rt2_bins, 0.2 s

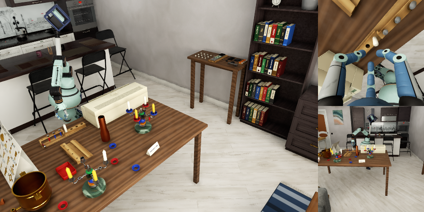R -122 -623 172, 0 0 -100, -59 81 0, 30, tips 0 -23 147, 20 12 147, -20 11 146. Base. Camera 73 -2455 1230, 29 80 -52, 93 -37 -6

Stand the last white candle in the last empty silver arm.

0 119 127 106 128 128 122 201 128 128 128 128 128 128 128 128 128 128 128 128
